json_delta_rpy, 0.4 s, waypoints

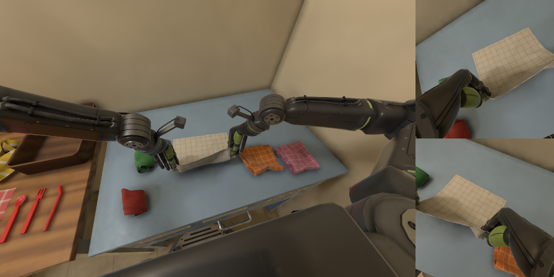R 354 -183 907, -41 35 -84, 90 1 -43, 0, tips 12 46 123, 22 49 125, 2 50 126, -13 47 121, -28 49 110. L 357 29 908, -43 -20 -88, -90 0 44, 0, tips 11 -50 122, 22 -49 125, 2 -52 128, -13 -47 122, -27 -49 109. Base. Head -15 52. Camera 95 -21 1371, 59 -16 -79, -26 -97 0

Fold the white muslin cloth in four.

{"right": {"position": {"x": -7.4, "y": -0.2, "z": -3.3}, "rotation": {"roll": -0.3, "pitch": 0.5, "yaw": 0.0}, "thumb": {"thumb_x": 9.6, "thumb_y": 38.9, "thumb_z": -25.5}, "index": {"index_x": -3.8, "index_y": -25.1, "index_z": -13.5}, "middle": {"middle_x": 4.0, "middle_y": -14.2, "middle_z": -7.8}, "ring": {"ring_x": 0.0, "ring_y": 0.7, "ring_z": 0.4}}, "left": {"position": {"x": -7.7, "y": -0.1, "z": -4.0}, "rotation": {"roll": 0.1, "pitch": 0.5, "yaw": 0.0}, "thumb": {"thumb_x": 9.7, "thumb_y": -34.3, "thumb_z": -22.8}, "index": {"index_x": -4.1, "index_y": 25.9, "index_z": -14.1}, "middle": {"middle_x": 3.7, "middle_y": 17.9, "middle_z": -10.6}, "ring": {"ring_x": 0.0, "ring_y": -0.5, "ring_z": 0.0}, "little": {"little_x": 0.3, "little_y": -0.3, "little_z": -0.3}}, "base": {"forward": 0.2, "left": 0.0, "turn_left": 0.0}, "head": {"pan": -0.1, "tilt": 0.0}}
